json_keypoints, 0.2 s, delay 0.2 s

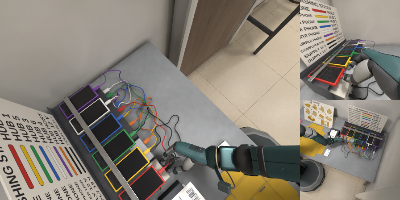R 486 506 155, 0 80 -61, 100 1 1, 8, tips 15 30 125, 16 63 125, 7 43 74. Base. Camera 541 499 719, 27 -16 -95, -64 -76 -5
{"arm": {"points": [485.8, 410.6, 228.1, 471.7, 506.0, 155.2, 499.7, 506.1, 155.4], "thumb": [15.5, 30.3, 124.6], "index": [15.7, 63.4, 125.5], "middle": [6.7, 43.1, 73.8]}, "base": [0.0, 0.0, 0.000]}

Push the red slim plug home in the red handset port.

{"arm": {"points": [503.7, 375.6, 256.8, 488.2, 464.0, 175.1, 525.0, 463.1, 175.4], "thumb": [15.5, 24.3, 124.6], "index": [15.7, 69.4, 125.5], "middle": [6.6, 43.2, 73.2]}}
